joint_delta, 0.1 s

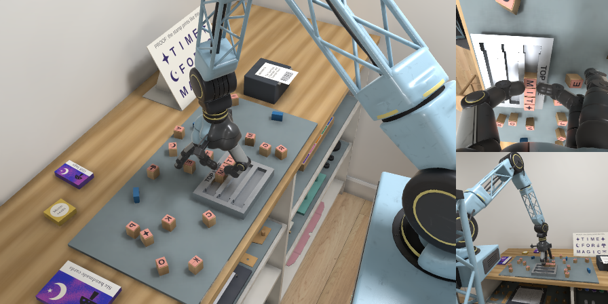R joints 23 48 -9 115 12 20 -32, 552 -296 57, -4 -2 -100, 99 -14 -4, 20, tips 0 -25 158, 30 106 171, 0 19 160, -30 106 171. Torso joints 662. Base. Camera 199 599 996, 26 -69 -67, -94 -35 0

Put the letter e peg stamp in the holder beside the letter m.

R501501506474500518500513t500493500i500514490m500509500r500514490
